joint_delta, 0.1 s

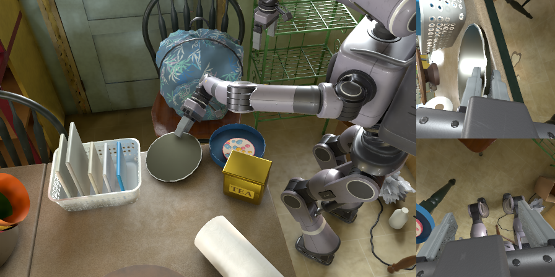R joints 102 0 -80 70 -82 103 -109, 448 26 992, 0 0 -100, 0 -100 0, 94. L joints 92 35 -124 75 58 -97 45, 518 455 801, 1 84 -54, -1 -54 -84, 16. Torso joints 286. Camera -113 1125 1823, 40 -53 -75, -80 -60 -1

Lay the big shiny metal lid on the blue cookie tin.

R500499500499500500500500 L539533511530506487468493
